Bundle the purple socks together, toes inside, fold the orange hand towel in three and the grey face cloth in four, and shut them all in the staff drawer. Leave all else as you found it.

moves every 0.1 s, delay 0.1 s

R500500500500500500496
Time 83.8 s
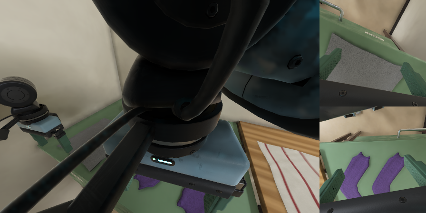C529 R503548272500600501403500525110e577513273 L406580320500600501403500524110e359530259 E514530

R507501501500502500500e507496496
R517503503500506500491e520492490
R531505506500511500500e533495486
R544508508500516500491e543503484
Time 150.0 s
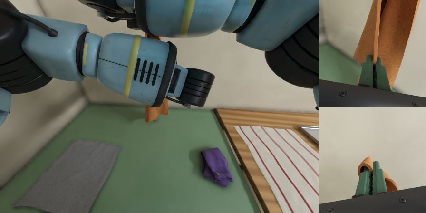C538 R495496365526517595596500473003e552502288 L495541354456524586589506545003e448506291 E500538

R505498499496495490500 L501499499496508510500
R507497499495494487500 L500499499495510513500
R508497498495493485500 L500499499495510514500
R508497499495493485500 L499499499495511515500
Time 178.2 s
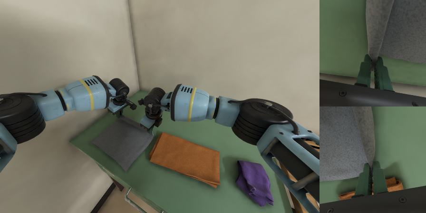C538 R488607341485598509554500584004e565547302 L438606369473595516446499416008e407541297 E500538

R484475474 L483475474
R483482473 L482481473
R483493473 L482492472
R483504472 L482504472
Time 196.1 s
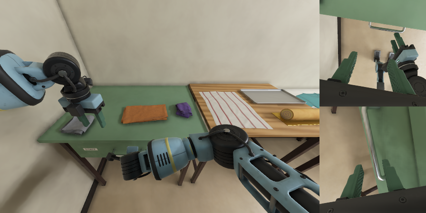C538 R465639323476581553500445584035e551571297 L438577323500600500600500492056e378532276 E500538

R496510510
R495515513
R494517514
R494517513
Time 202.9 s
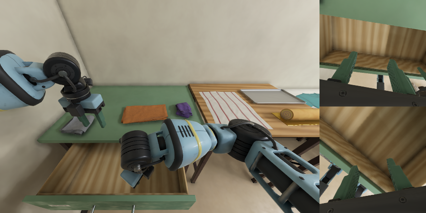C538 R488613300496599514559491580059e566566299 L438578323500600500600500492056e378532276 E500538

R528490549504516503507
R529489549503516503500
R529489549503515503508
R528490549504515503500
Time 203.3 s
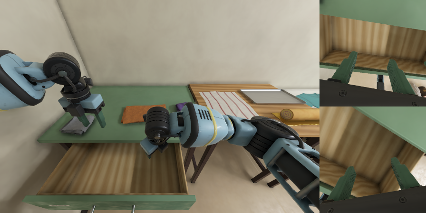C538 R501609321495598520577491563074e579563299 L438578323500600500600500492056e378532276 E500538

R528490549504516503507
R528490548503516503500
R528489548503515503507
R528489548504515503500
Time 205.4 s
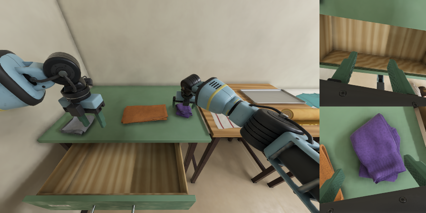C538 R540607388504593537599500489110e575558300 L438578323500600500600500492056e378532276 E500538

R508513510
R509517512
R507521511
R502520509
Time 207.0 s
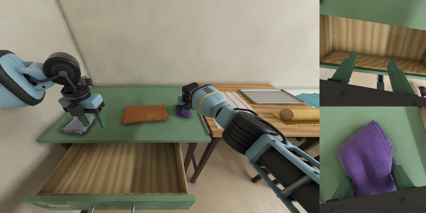C538 R545620395504593537599501489046e562561301 L438578324500600500600500492056e378532276 E500538

R500501500500500500490
R500501500500500501490
R499501500500500501490
R500501500500500500490
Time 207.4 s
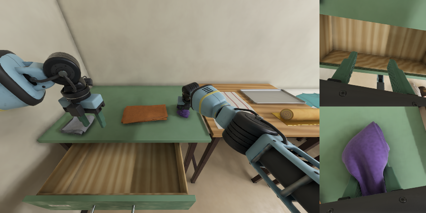C538 R545620395503593537599501489028e563561301 L438578324500600500600500492056e378532276 E500538

R499501500500500500490
R499501500500500500490
R500501500500500500490
hold
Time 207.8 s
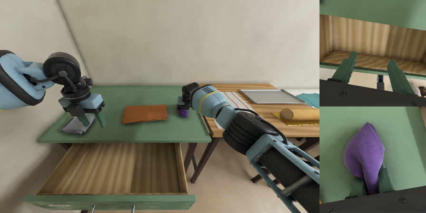C538 R544620395504593537599501489016e563561301 L438578324500600500600500492056e378532276 E500538

R500498500
R500489496499499500493
R499477490
R498466482498499499504
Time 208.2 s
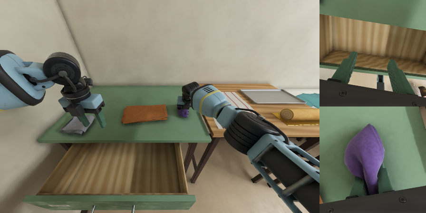C538 R544616393504593536599500490015e569560300 L438578323500600500600500492056e378532276 E500538

R494463474496499499500
R487473464496499499500
R481486456496499499500
R477496451496499499500
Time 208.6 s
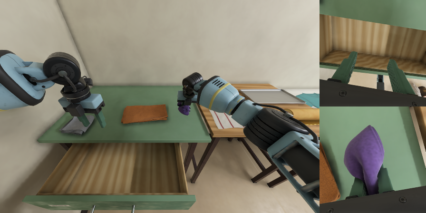C538 R540604381505594533600498491016e582558299 L438578323500600500600500492056e378532276 E500538

R476499449496499499500
R475500448497499499500
R475500448496499499500
R475501448496499499500
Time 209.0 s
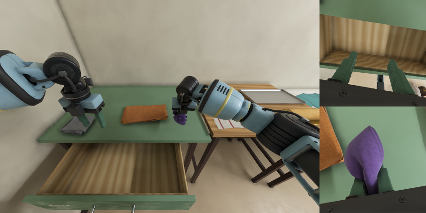C538 R530603359505595530600497492016e588560297 L438578323500600500600500492056e378532276 E500538

R474500448496498499500
R475500448496498499500
R475501449496499499500e491503502
R477506453497499498500e489496504
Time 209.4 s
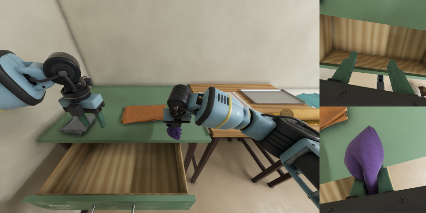C538 R519603337506597525600495495016e586562297 L438578323500600500600500492056e378532276 E500538

R478512457497499498500e488495504
R483522465496499499500e489505502
R488532473496499499500
R492543481496499499500
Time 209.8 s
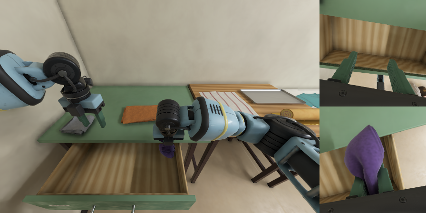C538 R511610321508597521600493496016e582564298 L438577323500600500600500492056e378532276 E500538

R494549487497499499500
R496553491497498499500
R497554492498498499500
R498549495498499500500
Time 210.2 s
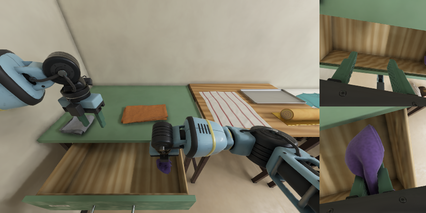C538 R508631315509598517600491499016e579576295 L438577323500600500600500492056e378532276 E500538

R499543497
R500538499
R500537499500499499500
R500536500
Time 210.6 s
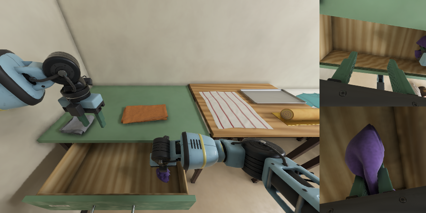C538 R508650314510598515600490499016e577584291 L438577323500600500600500492056e378532276 E500538

R500533500499500500540
R500525500499500500540
R500516500500500500540
R500508500500500500537e498500500
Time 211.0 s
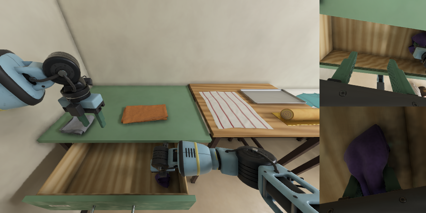C538 R508663314510599514599490500045e575589289 L438577323500600500600500492056e378532276 E500538

R500502500
hold
hold
hold
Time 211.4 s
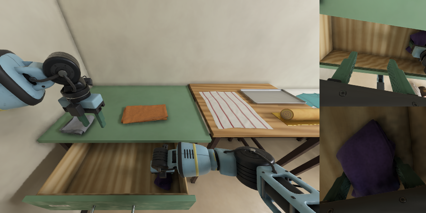C538 R508664314510599514599490500075e574589289 L438577323500600500600500492056e378532276 E500538

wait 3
R497494500500500500510 L501505512503499500500
R495485500500500500517 L503511525507498499500
R493470500 L505517539510497498500
R494457500 L506521550513497498500
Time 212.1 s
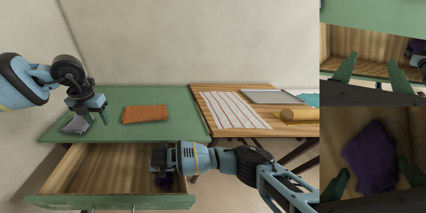C538 R506657314510599514599490500092e574586291 L440582333501600509600499495056e380534279 E500538

R495450501502499501500 L507523554514496498500e514508514
R495446501504498502500 L507523555515496498500
R495445501504498502500 L506522555515496498500
R495447501505498502500 L506524554515496498500
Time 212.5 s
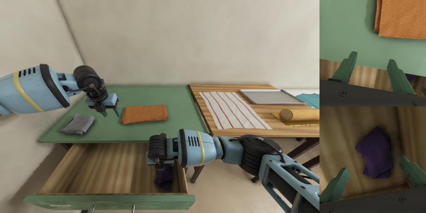C538 R504635314507598519600492502092e576577295 L442592357503596529600497500056e387540286 E500538

R495448506506498503500 L505524552515496498500
R496452511505498503496 L504525547514497498500
R498461520505498503500 L502527537511498498500
R499469529505498503493 L500529528507498499500
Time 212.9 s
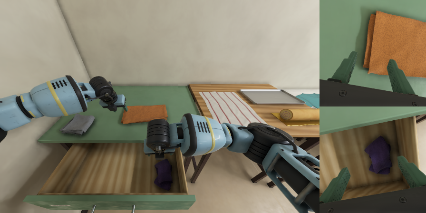C538 R502615319502596527600497504088e577567298 L444603377504589546600494504056e395547291 E500538

R501478541505498503500 L499525520505498499500
R502485549506498503493 L500517513
R504490554506498503500 L500508506
R504490556506498503493 L500502502501500500500
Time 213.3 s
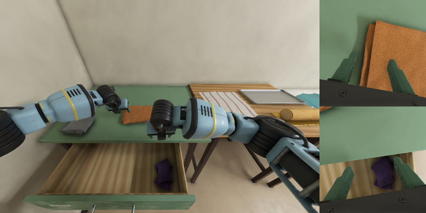C538 R503607339497594534600500507074e578562299 L444611383504587550600493505056e398552293 E500538

R505491557506498503500
R504492555506498503494
R504491557506498503500
R504492555506498503495
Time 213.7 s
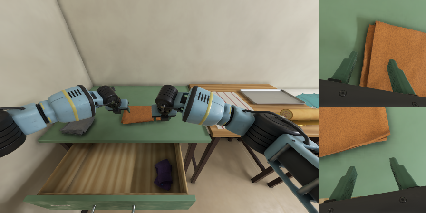C538 R505603363492591541599504510061e575559300 L443611383503586550600493505056e398552293 E500538

R503497551506498503500
R502504547506498503500
R500514538505499502500
R499523528503499502500
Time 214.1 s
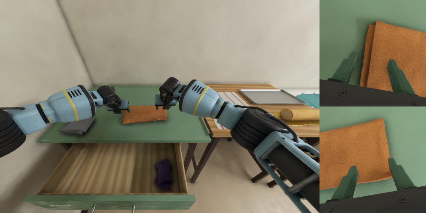C538 R507604383488587547599506513056e566559301 L443611383503586550600493505056e398552293 E500538

R498523518
R498517511
R498509505502500500500
hold
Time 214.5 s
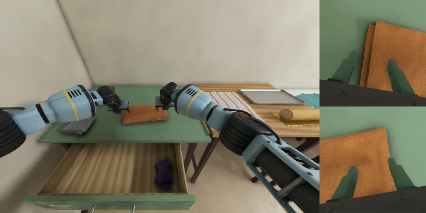C538 R506612389487586549599507514056e560562300 L444611383503586550600493505056e398552293 E500538

hold
hold
R502501501 L501500500
R506500502 L502500500
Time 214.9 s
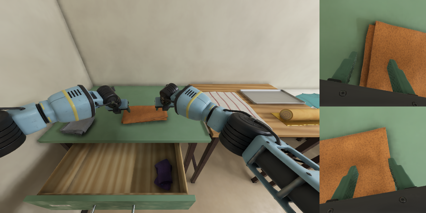C538 R506612389487586549599507514056e560562300 L444611383503586550600493505056e398552293 E500538

R508504503 L504503501
R508510503 L504510501
R506516502 L503516501
R504517502 L502517501
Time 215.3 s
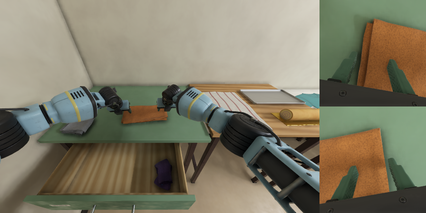C538 R510616390487586549599507514056e561564300 L445615383503586550600493505056e400554293 E500538

R501514501 L501513501
R500508500 L500508500
R499505500500500500488 L501505500500500500488
R497504500 L503504500
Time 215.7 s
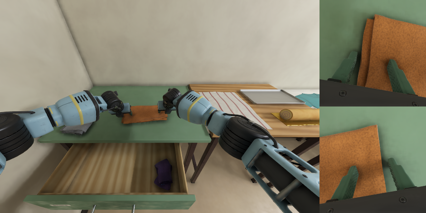C538 R510619391486586550599508514054e560566300 L446618384504586551600493505054e401556294 E500538

R495504500499500499479 L505503500499500500479
R496504500 L504504501
R498504500499501499490 L503504501500500501490
R496504500 L505504501500500501500
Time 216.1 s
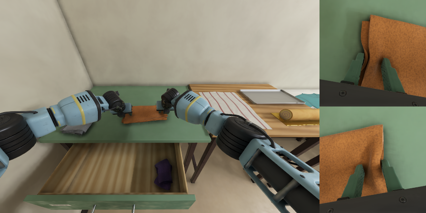C538 R507619390486586549599508514024e558565300 L448618384505586551600492505024e402556295 E500538

R497505500500501499490 L504505501499500501490
R495505500500500499490 L505504501499500501490
R496504500499500499492 L504505501499499501492
R494504500499500499492 L505505501499500501493
